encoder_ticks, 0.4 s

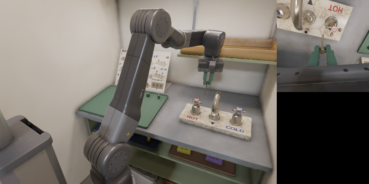R joints 9 39 58 4 77 -33, 652 -144 215, 12 5 -99, -39 92 0, 14. Torso joints 438. Camera -201 -345 609, 70 53 -47, 58 -81 -6
2151,2490,2709,2095,2922,1673,14,438

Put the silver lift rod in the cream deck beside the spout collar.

2205,2586,2634,2099,2900,1630,10,438
